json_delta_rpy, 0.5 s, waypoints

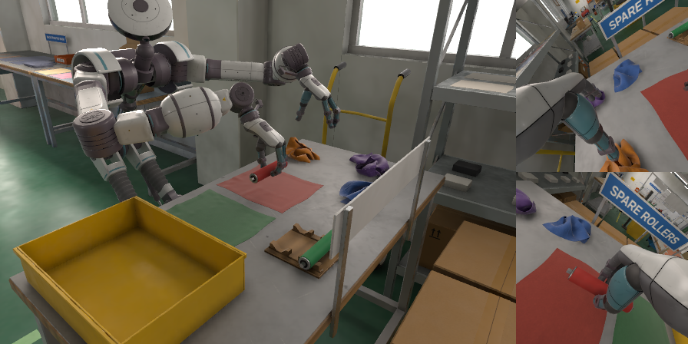R 840 -43 952, 0 0 -100, 100 -2 0, 30, tips 21 31 153, 30 81 155, 6 82 154. L 823 263 1042, -1 0 -100, -100 -7 1, 119, tips 22 14 152, 30 -130 154, 6 -130 154. Base. Camera 1516 -961 1465, -56 71 -42, 78 62 1

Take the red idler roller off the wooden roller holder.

{"right": {"position": {"x": -66.4, "y": 56.0, "z": -38.0}, "rotation": {"roll": 0.1, "pitch": 0.1, "yaw": 0.8}, "grip": 0.13, "thumb": {"thumb_x": 2.3, "thumb_y": 22.6, "thumb_z": -6.0}, "index": {"index_x": 0.1, "index_y": -16.1, "index_z": -4.9}, "middle": {"middle_x": 0.2, "middle_y": -6.3, "middle_z": -2.0}}, "left": {"position": {"x": -0.2, "y": -0.3, "z": 0.3}, "rotation": {"roll": 0.0, "pitch": -0.1, "yaw": -0.5}}, "base": {"forward": -0.1, "left": -0.1, "turn_left": 0.0}}
